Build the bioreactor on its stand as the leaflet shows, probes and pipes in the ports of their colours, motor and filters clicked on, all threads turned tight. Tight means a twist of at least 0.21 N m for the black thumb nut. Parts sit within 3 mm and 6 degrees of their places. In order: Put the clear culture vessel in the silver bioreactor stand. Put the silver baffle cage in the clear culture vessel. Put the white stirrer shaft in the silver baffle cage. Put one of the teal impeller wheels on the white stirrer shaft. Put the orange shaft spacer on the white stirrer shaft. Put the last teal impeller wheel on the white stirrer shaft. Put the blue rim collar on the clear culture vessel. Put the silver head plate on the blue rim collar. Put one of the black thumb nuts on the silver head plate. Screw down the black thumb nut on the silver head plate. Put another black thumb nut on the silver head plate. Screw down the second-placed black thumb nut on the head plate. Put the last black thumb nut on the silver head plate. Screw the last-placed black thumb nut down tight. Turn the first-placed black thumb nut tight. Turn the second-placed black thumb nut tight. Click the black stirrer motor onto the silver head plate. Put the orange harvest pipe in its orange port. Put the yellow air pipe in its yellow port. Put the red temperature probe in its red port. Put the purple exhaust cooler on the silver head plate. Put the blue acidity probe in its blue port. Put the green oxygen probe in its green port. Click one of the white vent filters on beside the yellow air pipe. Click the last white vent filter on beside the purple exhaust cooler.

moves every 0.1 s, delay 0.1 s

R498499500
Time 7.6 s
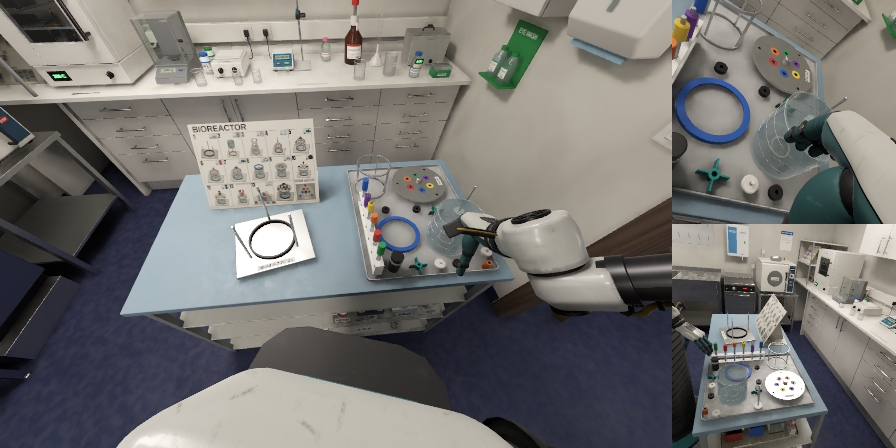C553 R571613318500600500519500598096t515488623i521606624m504606625r487607622l472604602e612511255 E511552

R498496500
R499489500e502493497
R499482500e502486498
R498480500e502483499
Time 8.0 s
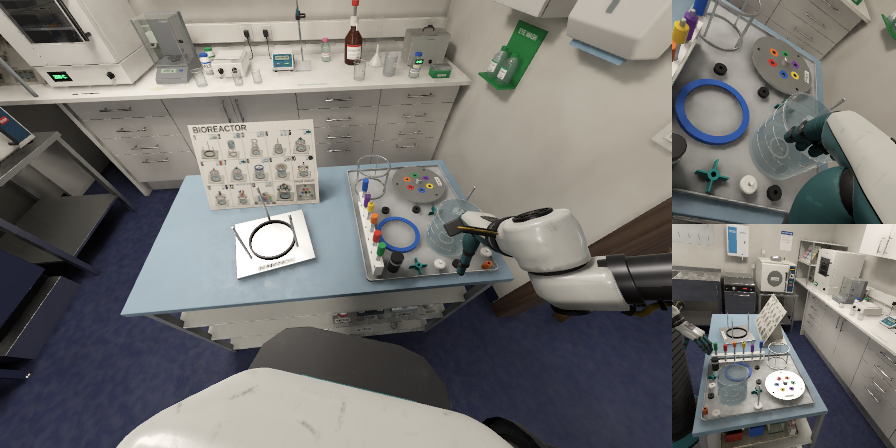C553 R571612318500600500519500598096t515488623i521606624m504606625r487607622l472604602e612511254 E511552

R498487500e502490500
hold
hold
R499500500
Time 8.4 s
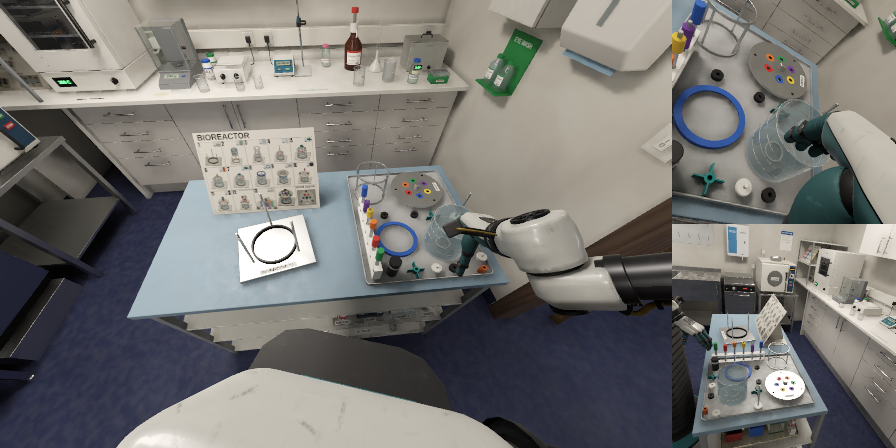C553 R571613319500600500519500598096t515488623i521606624m504606625r487607622l472604602e612511255 E511552

hold
hold
E499500
E486499
E459497
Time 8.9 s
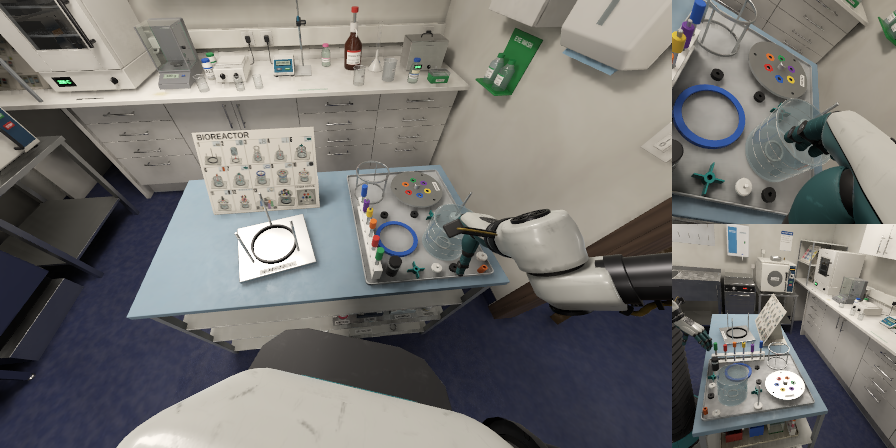C553 R571613319500600500519500598096t515488623i521606624m504606625r487607622l472604602e612511255 E511552

E425495
E399493
E389493
E400493
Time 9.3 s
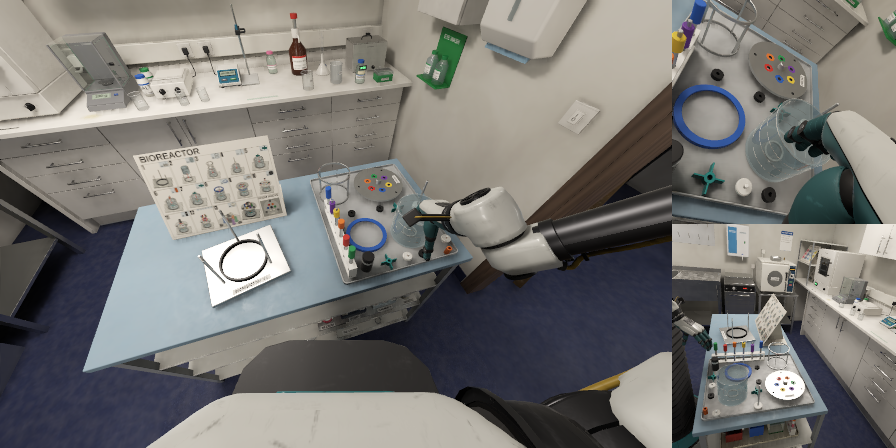C552 R547613333500600500493500600096t515488623i521606624m504606625r487607622l472604602e603511282 E496551

E429495
hold
hold
hold
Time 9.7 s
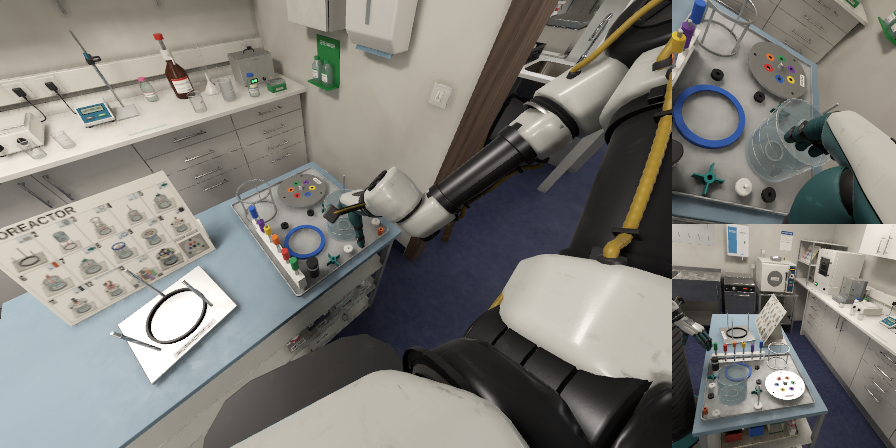C550 R508614343500600500459500591096t515488623i521606624m504606625r487607622l472604602e579511314 E476550

hold
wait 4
R499498501
R500496503501501500500
R502495506502502501500
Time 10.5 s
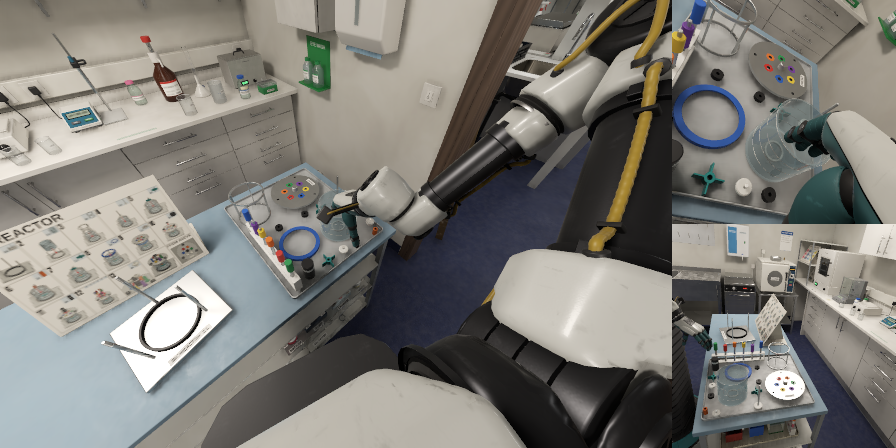C550 R506614343500600500457500590096t515488623i521606624m504606625r487607622l472604602e577511315 E475550

R504494508503503501500
R505493511503503502500
R507491514503504502500
R508490516504505502500
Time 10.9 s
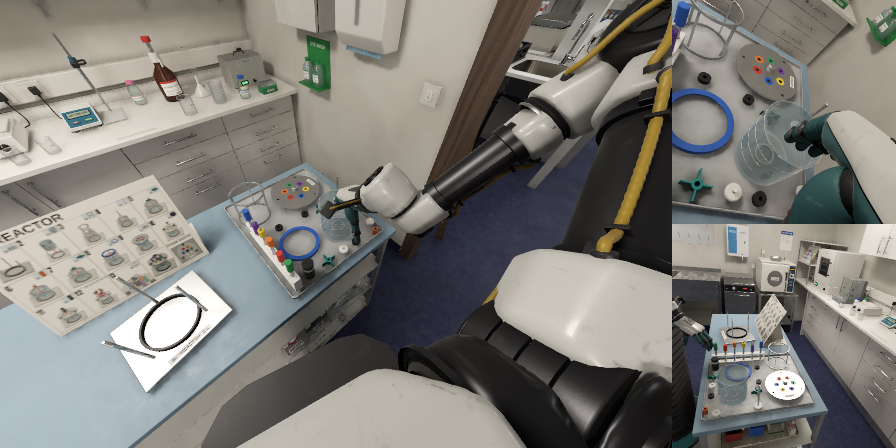C550 R508612347498600503461496592096t515488623i521606624m504606625r487607622l472604602e581513314 E475550

R510489517504505502500
R512488518504506502500
R514488520504507503500
R516488521505507503500
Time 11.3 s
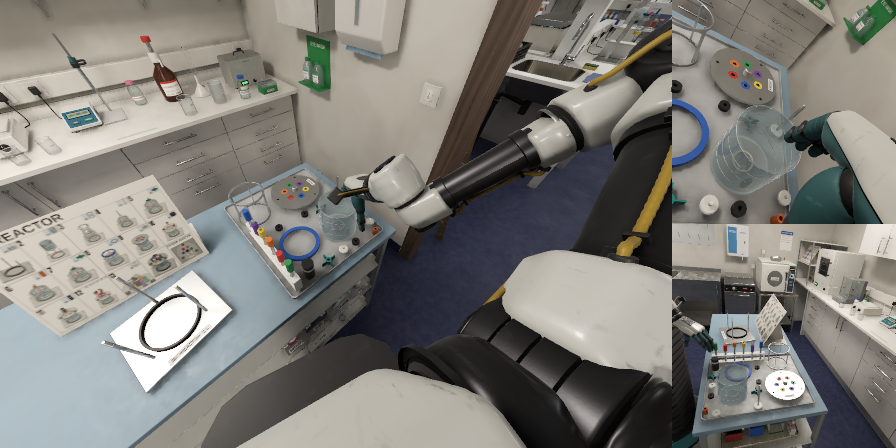C550 R513608354495600508468491594096t515488623i521606624m504606625r487607622l472604602e589518311 E475550

R518489521504507503500
R520489520504508503500
R522490520504509503500
R523491520503508503500
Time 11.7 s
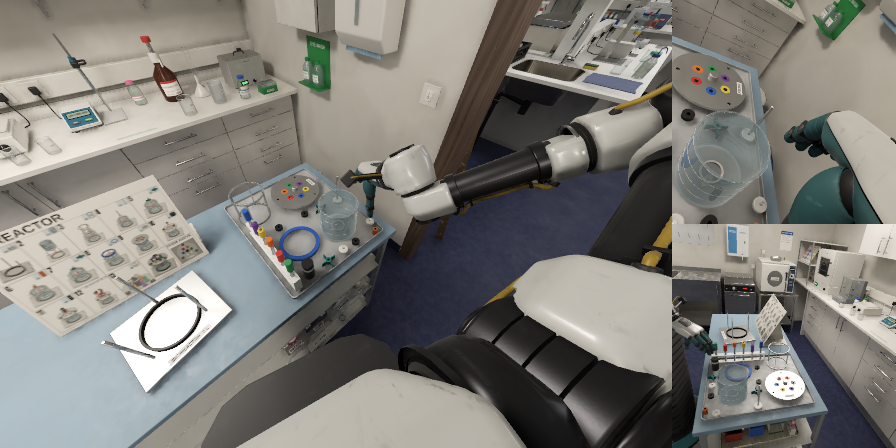C550 R520604363492599515478484596096t515488623i521606624m504606625r487607622l472604602e599527306 E475550

R524492520502508503500
R525494519502507502500
R525495518502506501500
R524497518
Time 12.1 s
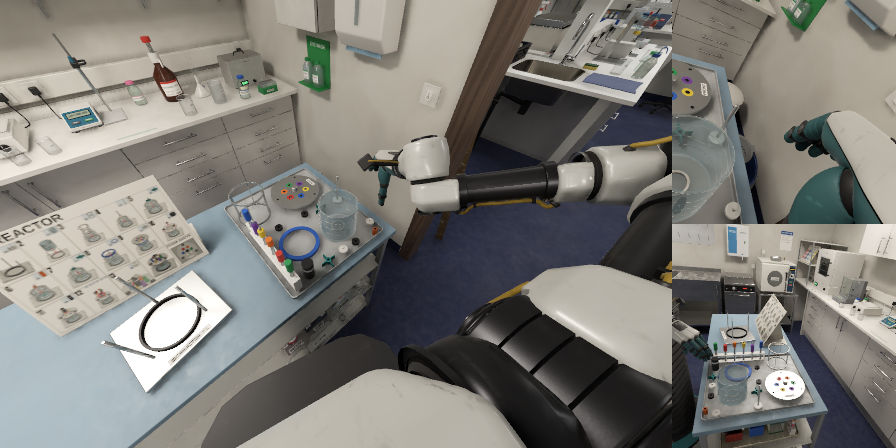C550 R530601371489598519490480597096t515488623i521606624m504606625r487607622l472604602e607542299 E475550

R522498518500501499500
R519499517499499499500
R515501515498496499500
R509502514498493499500e491555497
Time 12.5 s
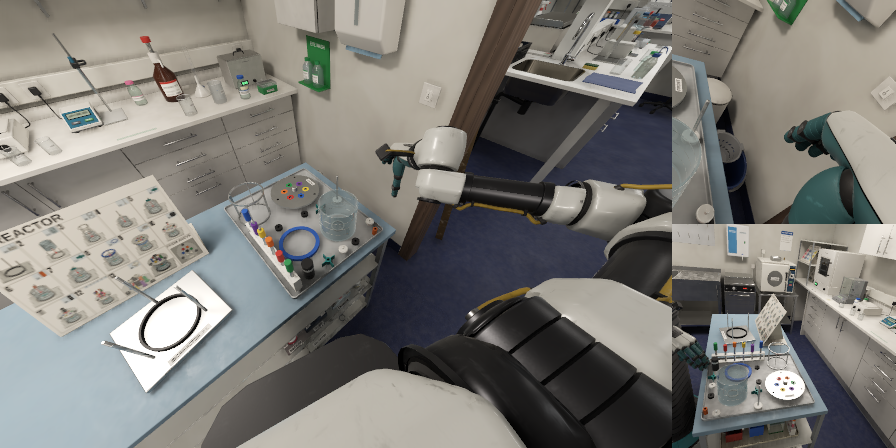C550 R540600379490598519492480598096t515488623i521606624m504606625r487607622l472604602e611560294 E475550

R503503514499490499500e485550502
R498503514500488499500
R492504514500487499500
R488504514500486499500
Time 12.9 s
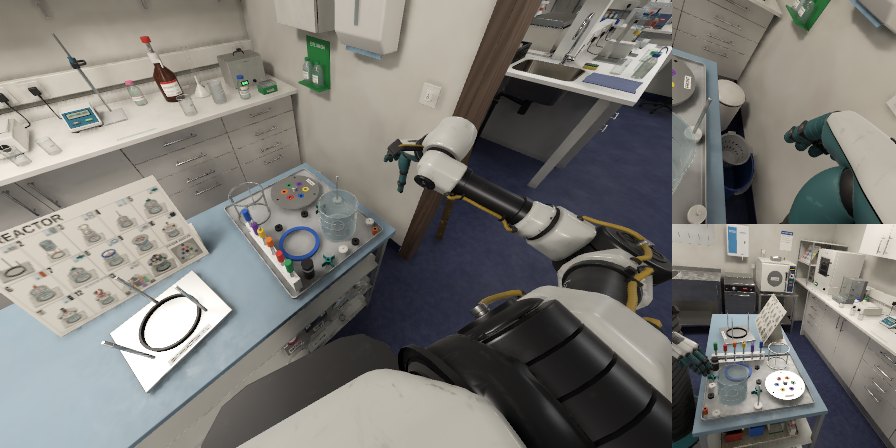C550 R543602384489598515479482596096t515488623i521606624m504606625r487607622l472604602e605580294 E475550

R483505515500485499500
R482506516501486498500
R480507516501487498500
R478507515501488498500
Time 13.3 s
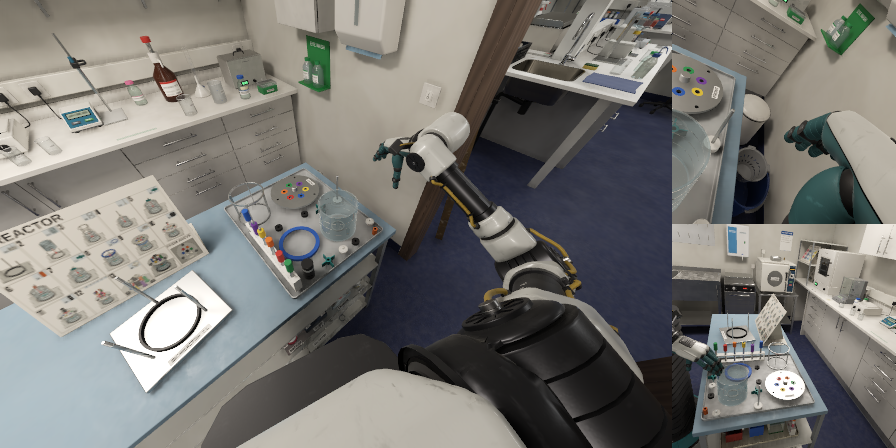C550 R537604390487598513460483590096t515488623i521606624m504606625r487607622l472604602e590597300 E475550

R476508513500488497500
R474508511499488497500
R471507510498488496500
R468506507498488496500
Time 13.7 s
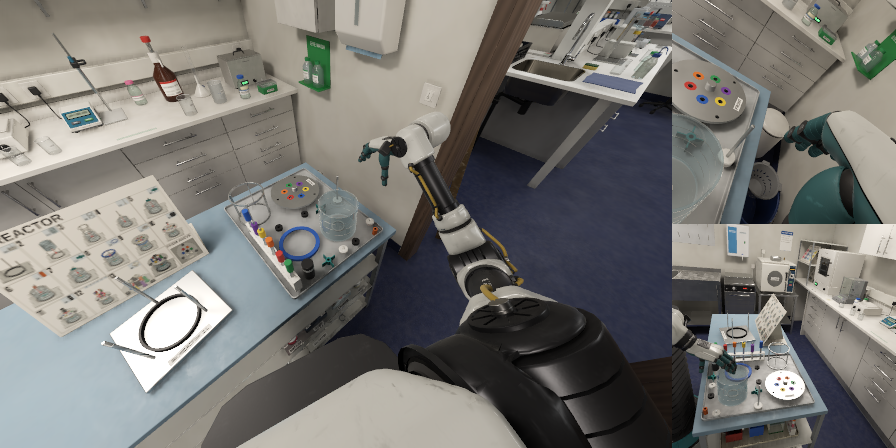C550 R528608396488599510445485582096t515488623i521606624m504606625r487607622l472604602e572606308 E475550

R465504504498488496500
R463503501498487496500
R463500499498486496500
R463498497498486497500
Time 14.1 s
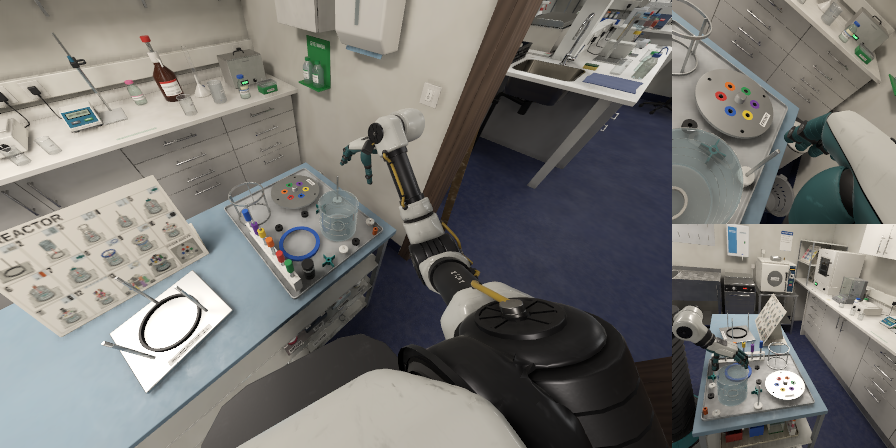C550 R515611398492600505431491572096t515488623i521606624m504606625r487607622l472604602e552607314 E475550

R464495496499487497500
R466494494499487497500
R468493493499488498500
R471493493499489498500
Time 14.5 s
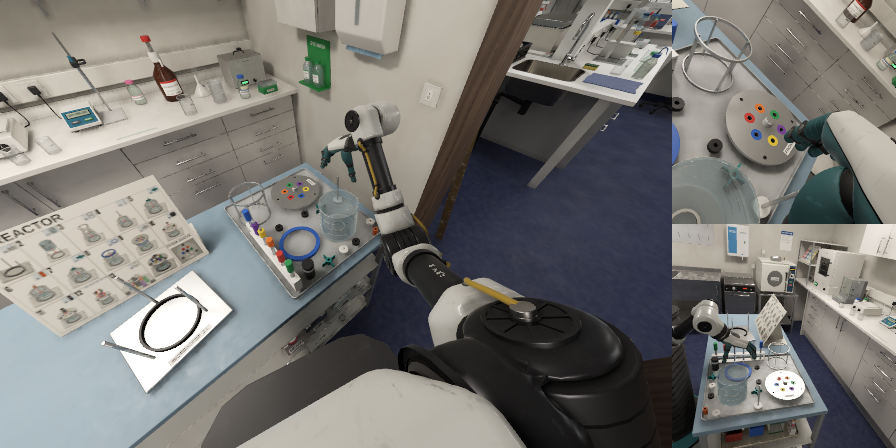C550 R501610397496600501418496557096t515488623i521606624m504606625r487607622l472604602e537604318 E475550

R475493493500490498500
R478493493500491498500
R483494494500493499500
R486495495500494499500
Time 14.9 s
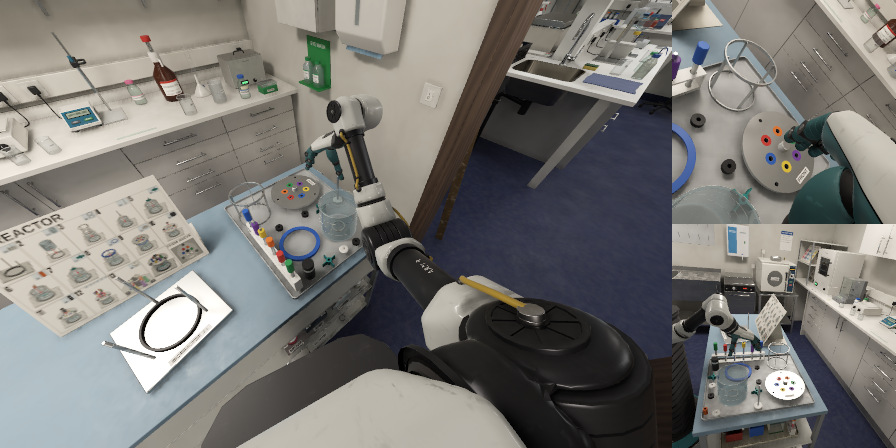C550 R491609395499600500410499545096t515488623i521606624m504606625r487607622l472604602e527601320 E475550

R491496496500496499500
R495497497
R498497498
hold
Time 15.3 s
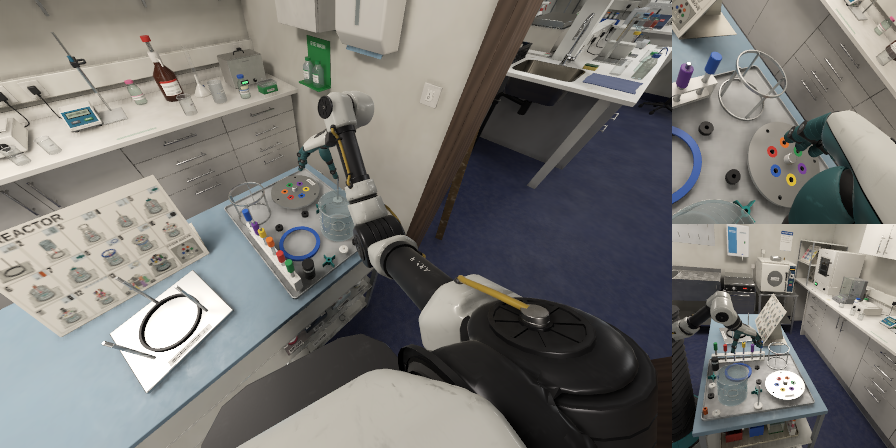C550 R487608394500600500408500539096t515488623i521606624m504606625r487607622l472604602e524599320 E475550

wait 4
R499497497
hold
hold
hold
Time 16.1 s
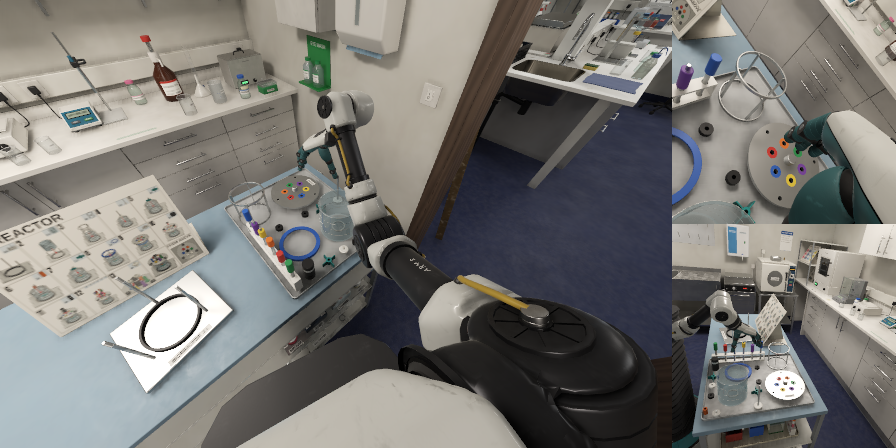C550 R487607393500600500408500539096t515488623i521606624m504606625r487607622l472604602e524599320 E475550

R500508499500501500500
R500520500500503500500t500505501i500495501m500494500r500494500l500496502
R500531501500504500500t500512501i500488501m500488500r500488500l500491505
R500533501500505500500t500512501i500486501m500488500r500488500
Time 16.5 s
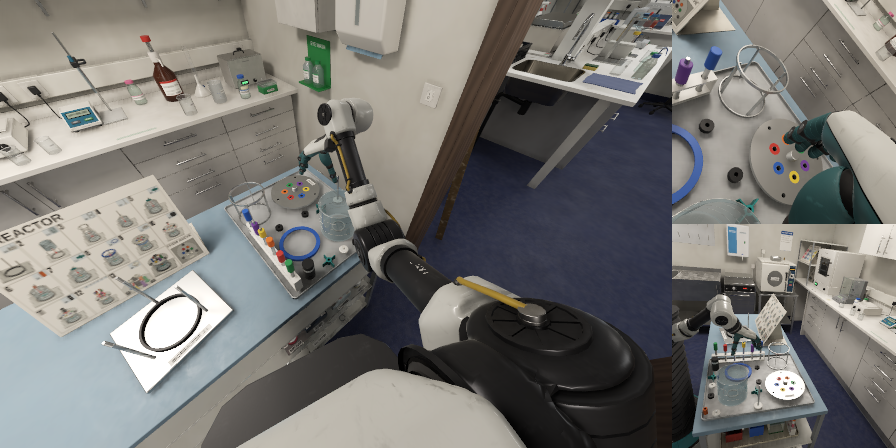C550 R487613394500600500409500542096t515491624i521602625m504603625r488603622l472602604e524601319 E475550

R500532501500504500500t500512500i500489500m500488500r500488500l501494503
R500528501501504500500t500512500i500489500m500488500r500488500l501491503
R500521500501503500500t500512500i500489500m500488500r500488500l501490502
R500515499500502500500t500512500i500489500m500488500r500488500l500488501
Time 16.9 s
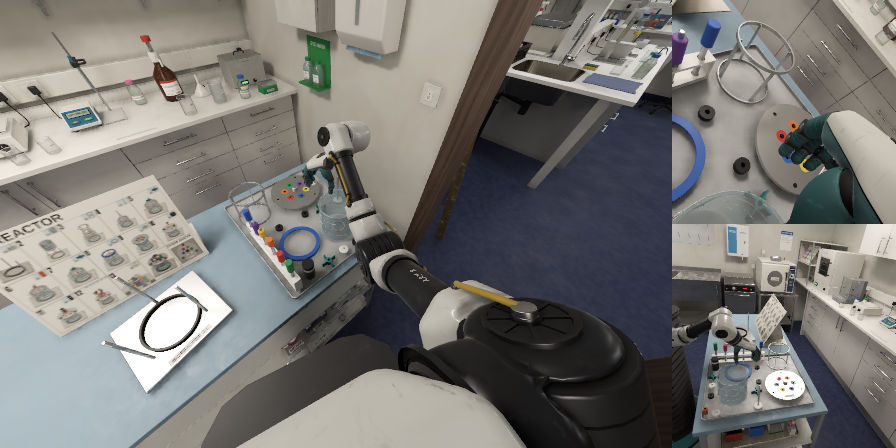C550 R487626395500600500412500547063t515508624i521585626m504586625r488586622l473590609e525606315 E475550

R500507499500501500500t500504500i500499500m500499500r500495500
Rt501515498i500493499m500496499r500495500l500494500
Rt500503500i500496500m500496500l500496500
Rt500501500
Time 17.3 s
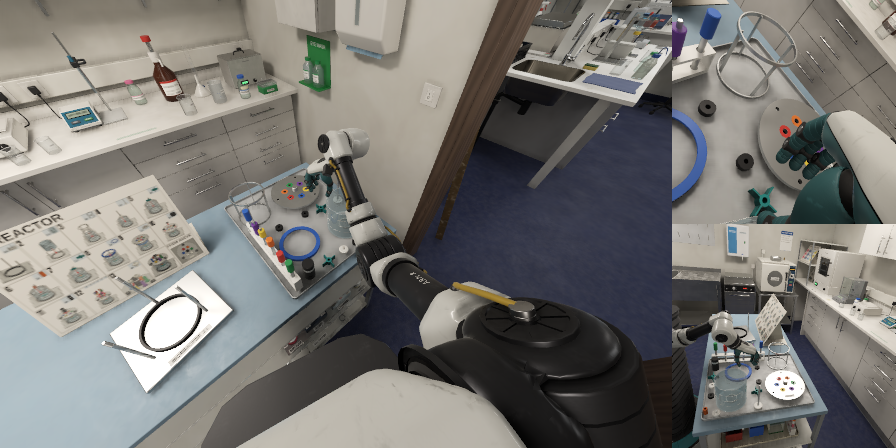C550 R487629395500600500412500548042t516521624i521577625m504579625r488577622l473579609e525608313 E475550

Rt500508499i500494500m500497500
R503498500500498500500t500499500i500501500m500499500
R510498502501495500500i500502500
R516498504501493500500i500503500
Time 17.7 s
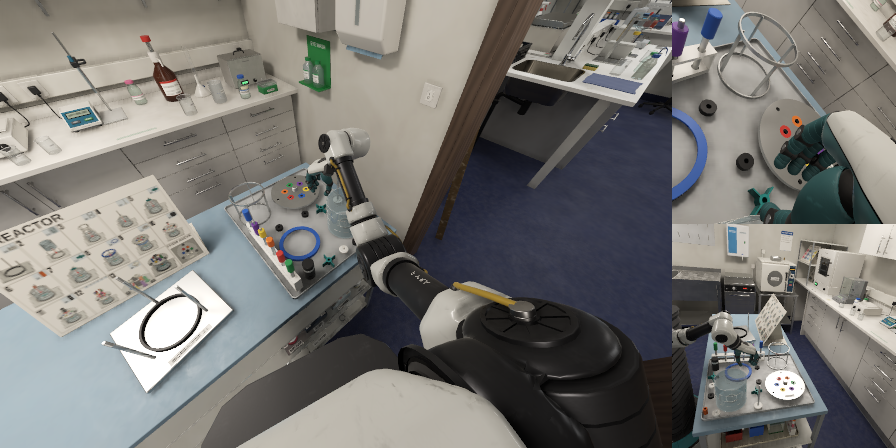C550 R488629395500600500411500546036t515523624i521573625m504575625r488576622l473578609e526608314 E475550

R516498503500493500500
R511497502500495500500
R504497500
hold
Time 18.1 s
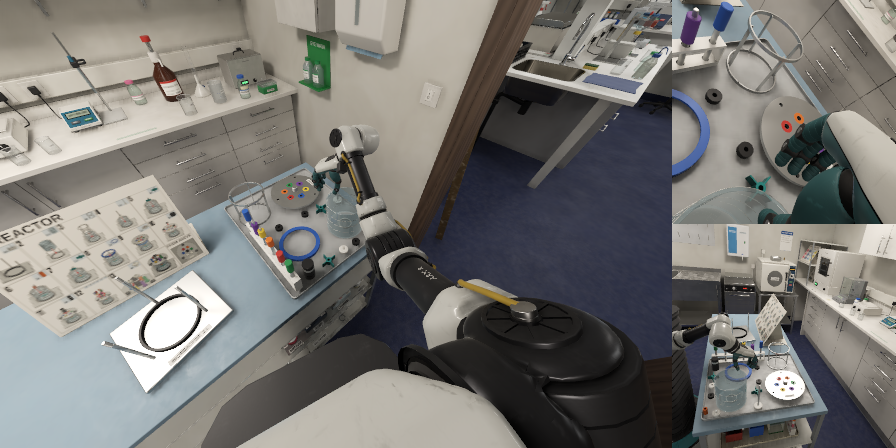C550 R493629397500600500408500539041t515519624i521575625m504575625r488576622l473578609e530606316 E475550

hold
hold
R500505499
R500512499
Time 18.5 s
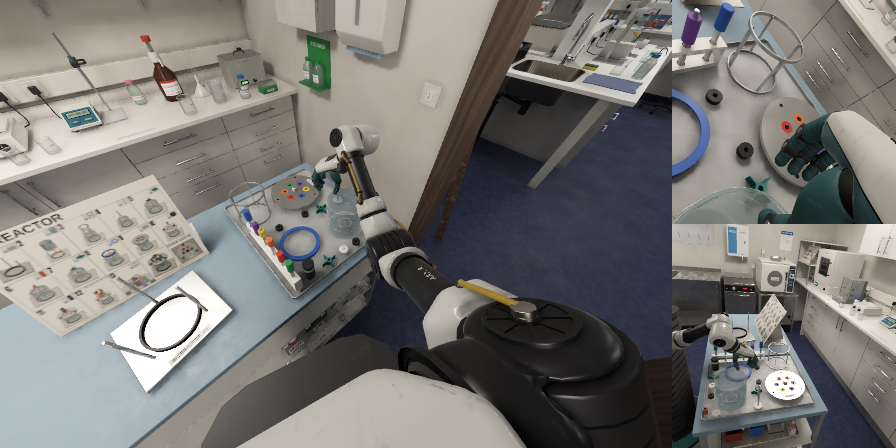C550 R493629397500600500408500539041t515519624i521575625m504575625r488576622l473578609e531606316 E475550

R500520498
R499523498
R499526498500500500500
R499525498
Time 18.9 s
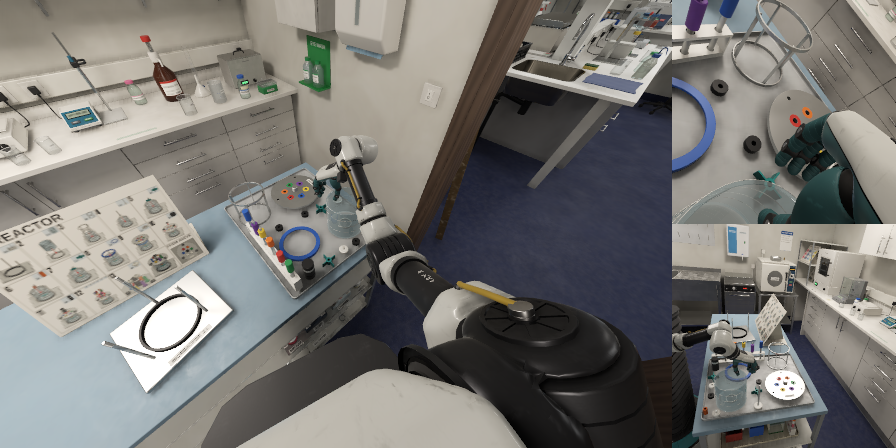C550 R493638397500600500408500539041t515519624i521575625m504575625r488576622l473578609e531608315 E475550

R499523499
R499521499
R499519498
R499517498
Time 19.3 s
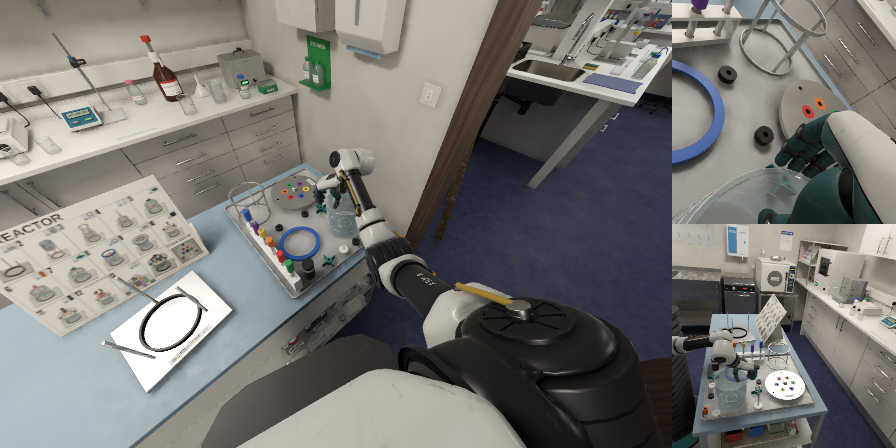C550 R493647397500600500408500539041t515519624i521575625m504575625r488576622l473578609e531610313 E475550

R500513498
R500510499
R500508499
R499506499
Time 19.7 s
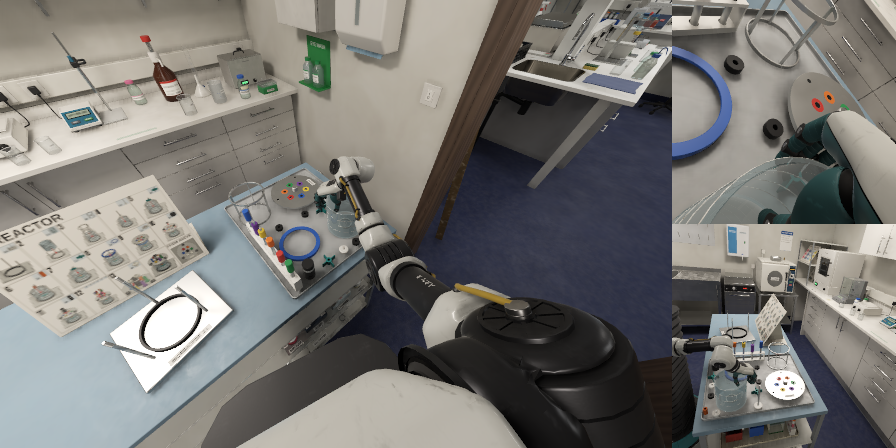C550 R493654397500600500408500539041t515519624i521575625m504575625r488576622l473578609e531610312 E475550

hold
hold
hold
Rt500505500i500495500m500495500r500495500l500494500
hold
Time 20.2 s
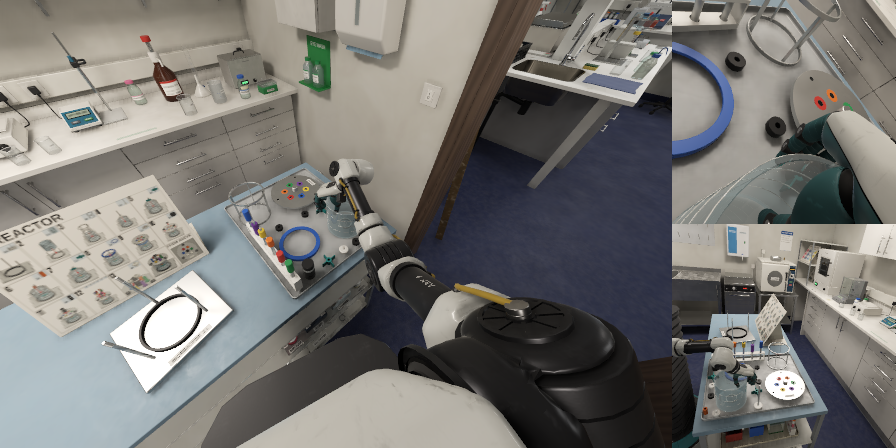C550 R493655397500600500408500539041t515519624i521575625m504575625r488576622l473577609e530611312 E475550

Ri500495500m500495500r500495500l500495500
Rt500503500i500495500m500495500r500495500l500495500
Rt500503500i500495500m500495500r500495500l500495500
Rt500503500i500495500m500495500r500495500l500495500
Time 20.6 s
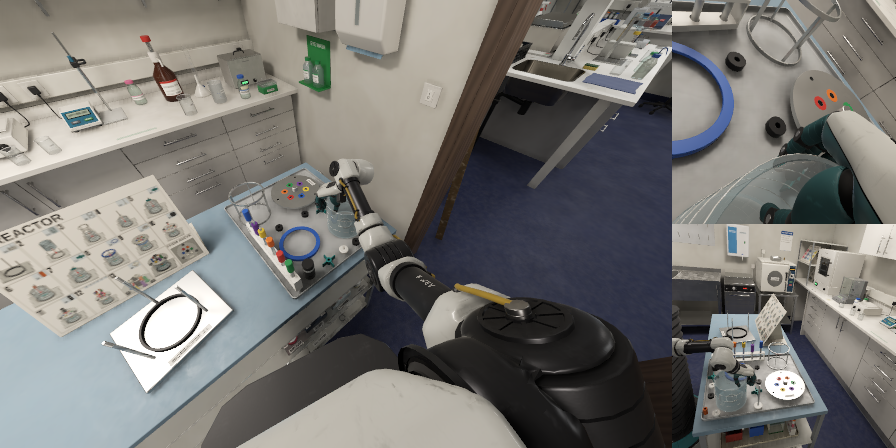C550 R493655397500600500408500539028t515525624i521568626m504568625r488568622l472569609e530611312 E475550

Rt500503500i500495500m500495500r500495500l500495500
Rt500504500i500495500m500495500r500495500l500495500
Ri500494500m500495500r500495500l500495500
Rt499504500i500494500m500495500r500495500l500495500
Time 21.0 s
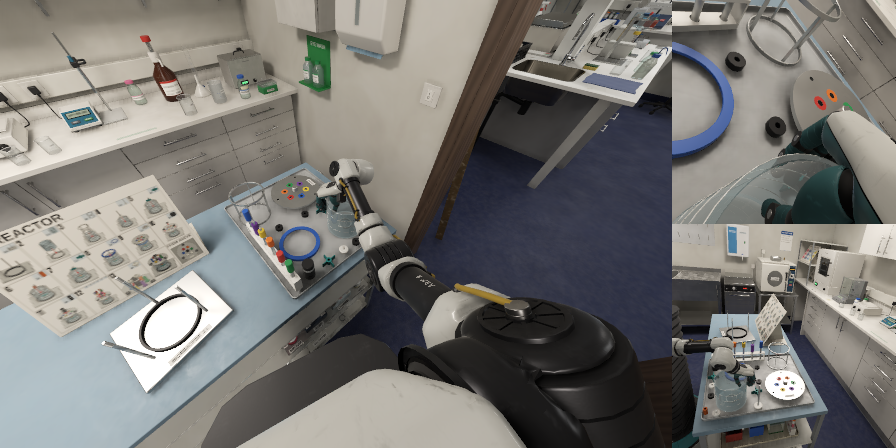C550 R493655397500600500408500539018t516529624i521562626m504561625r488562622l472563609e530611312 E475550

Rt499504500i500494500m500495500r500494500l500495500
Rt500504500i500494500m500495500r500494500l500495500
Rt500504500i500494500m500495500r500494500l500495500
Rt500504500m500495500r500495500l500495500
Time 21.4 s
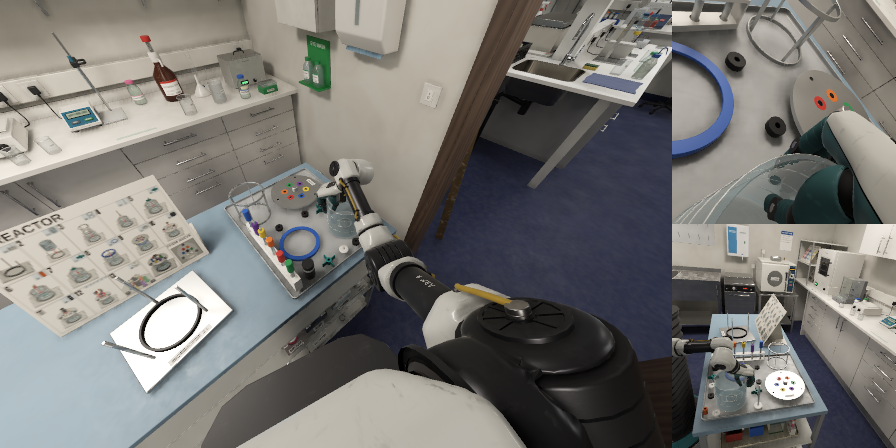C550 R493655397500600500408500539007t515533624i521554626m504555626r488555622l472557609e530611312 E475550

Rt500505500i500498499m500499499
Rt500505500m500500499
Rt500505498i500495498m500497499r500496500l501496500
Rt502517493i499487496m500493498
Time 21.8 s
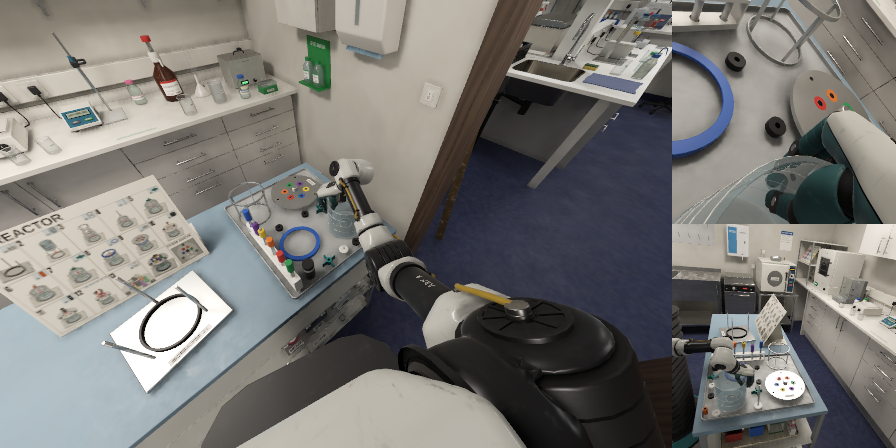C550 R493655397500600500408500539001t515537625i521552626m504554625r488551622l472552609e530611312 E475550

Rt504528486i498481492m501490496r501495498
Rt504532484i497480491m501490495r501494497
Rt504533484m501490495r501494497
hold
Rt505533483i497481491
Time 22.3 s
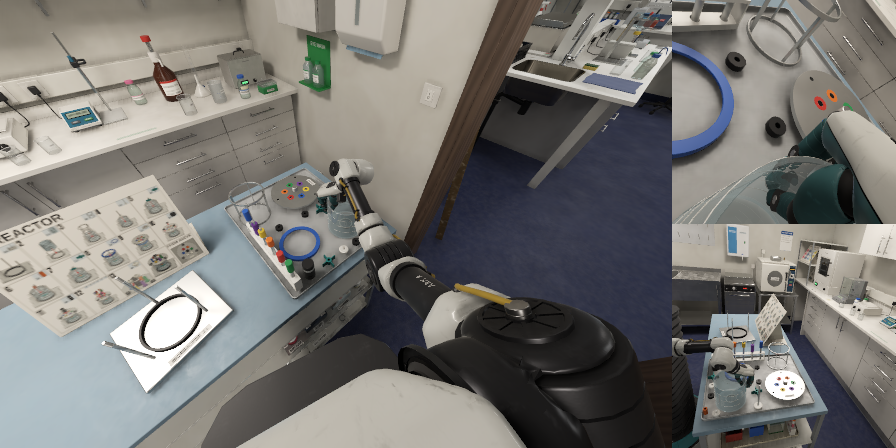C550 R493655397500600500408500539000t515538624i522549625m505551625r487548622l473549609e530611312 E475550

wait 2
R500492498
R500485498
R500475499
R499469499500501500500
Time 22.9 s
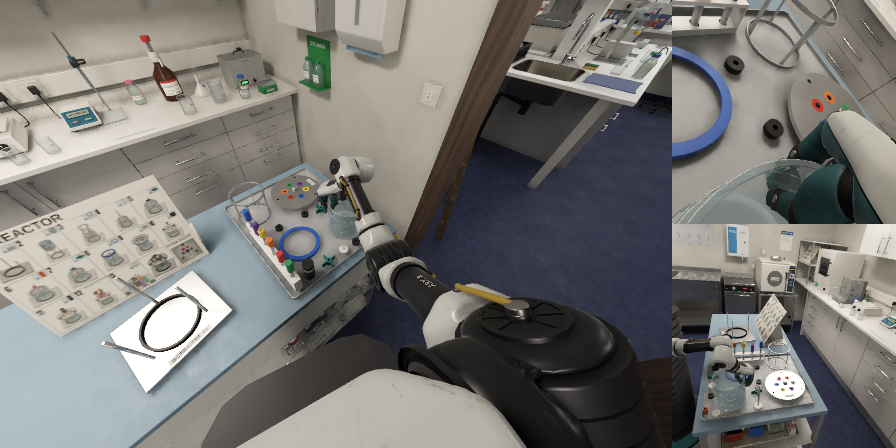C550 R493652396500600500408500539000t515538624i521550625m505550625r487547621l473549609e531611312 E475550

R496462500500503499500
R493457500499505498500i498480490r500499499
R487452500497510497500
R483452500496515496500
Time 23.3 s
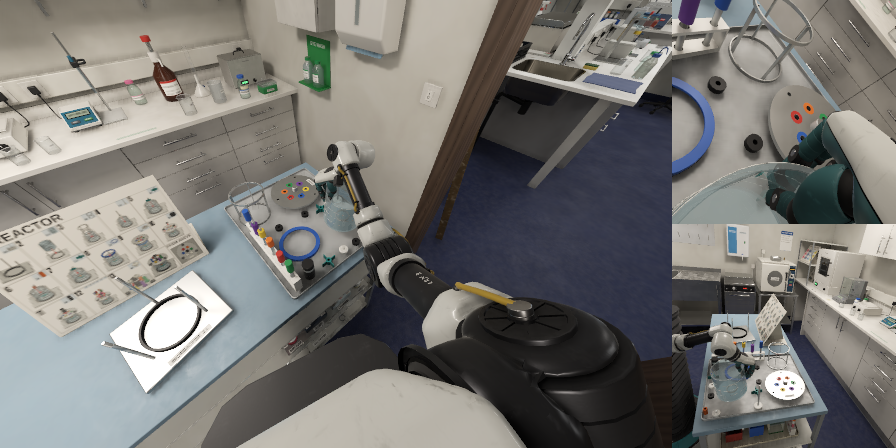C550 R492637397501600499410501543000t516538624i521550626m505550625r488545620l473549609e530609313 E475550

R480453501496517496500
R480457501496517496500
R482461501495516496500
R484464501496514496500
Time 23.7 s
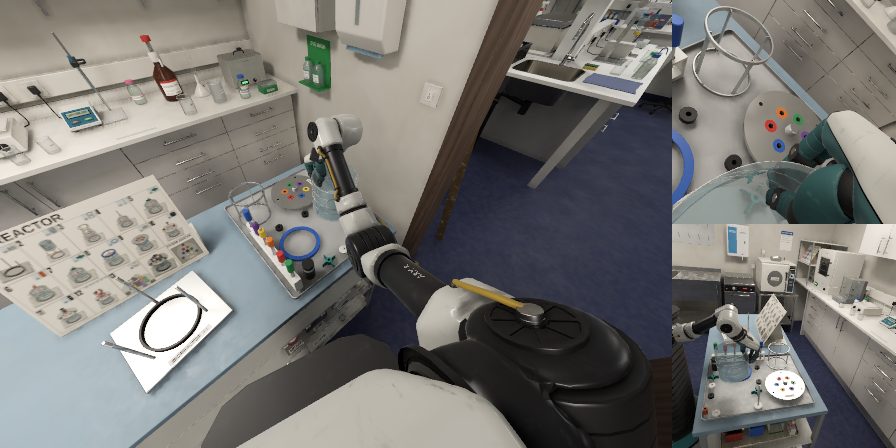C550 R484620398504600493423507563000t516538624i521551626m505550625r488545620l473549609e520603316 E475550

R487469501496512497500
R488472500497511498500r501498499
R490476500497509498500
R490479499497507498500
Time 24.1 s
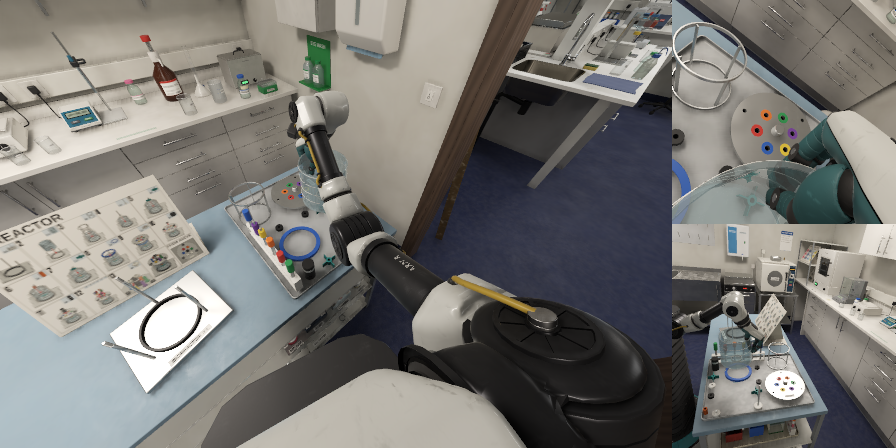C550 R480609398505599488435513575000t516538624i521551626m505550625r488545620l473549609e511595319 E475550

R493484499497506498500
R494488499498504498500
R497491499
R499494498499501499500
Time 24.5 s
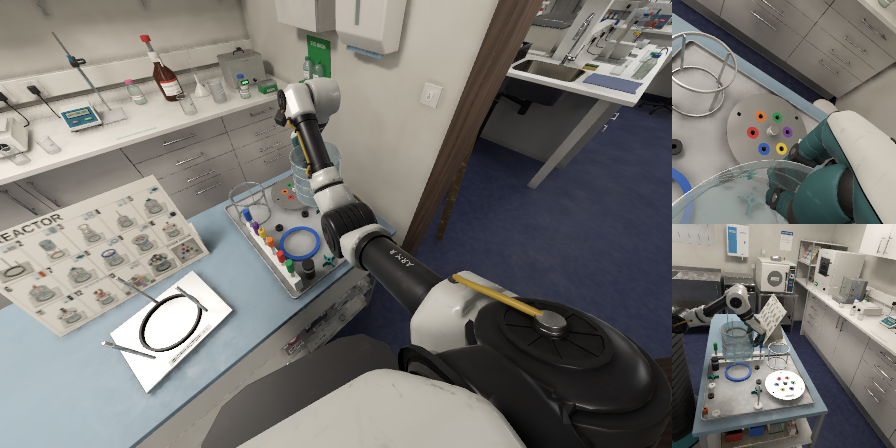C550 R477604399506599485441516579000t516538624i521551626m505550625r488545620l473549609e507590320 E475550

R500497498
hold
hold
B500499503
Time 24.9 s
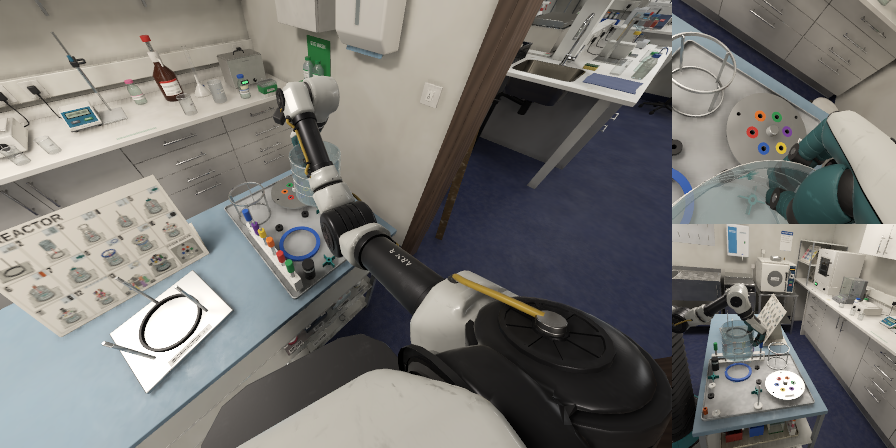C550 R477604399506599484441516579000t516538624i521551626m505550625r488545620l473549609e507589320 E475550

B500497513
B499495526
B498492540
B498489552
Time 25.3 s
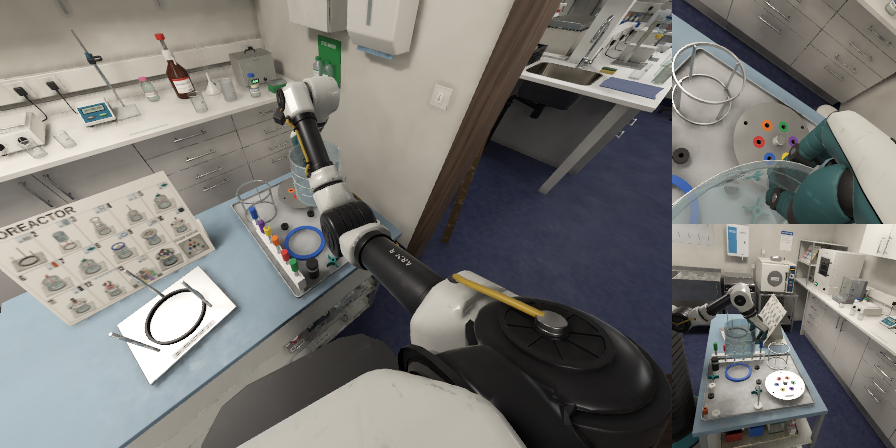C550 R477604399506599484441516579000t516538624i521551626m505550625r488545620l473549609e508589320 E475550

Rt503532484m500491495r500499500 B498487561
B498486568
B498485573
B499485575
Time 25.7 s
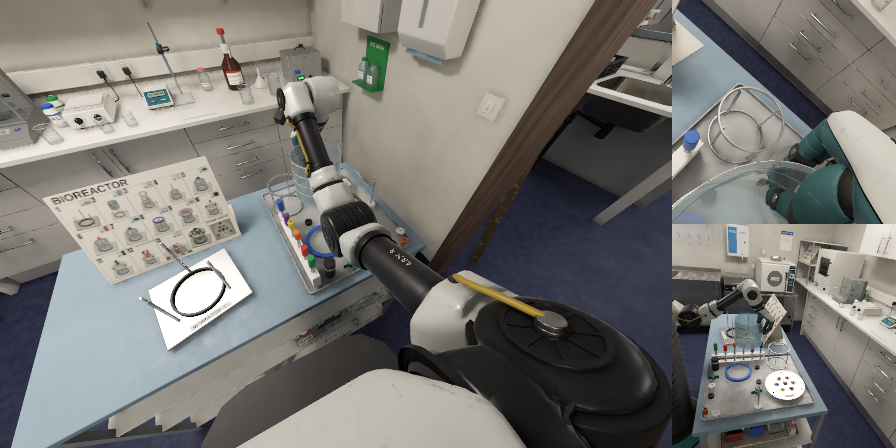C550 R477604399506599484441516579000t516538624i521551626m506550625r488545620l473549609e508589320 E475550

B499485574
B498486571
Rr501498499 B498487562
B498489553
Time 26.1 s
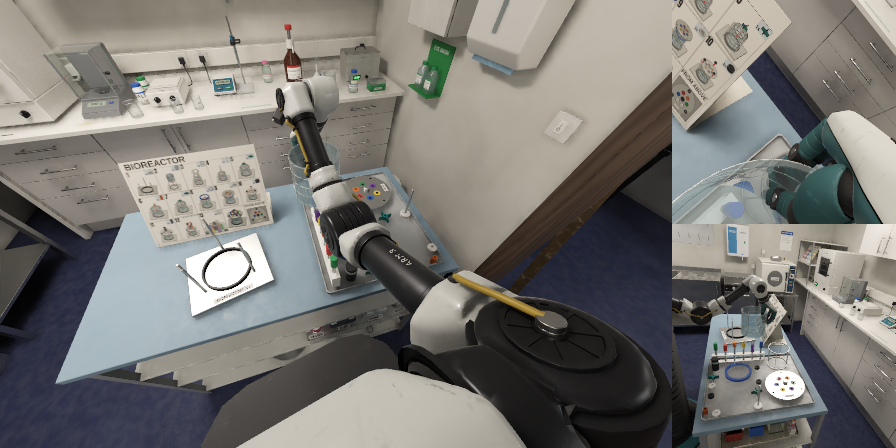C550 R477604398506599484441516579000t516538624i521551626m506550625r488545620l473549609e508589320 E475550

B499491543
B499494529
B499497515
B499499508
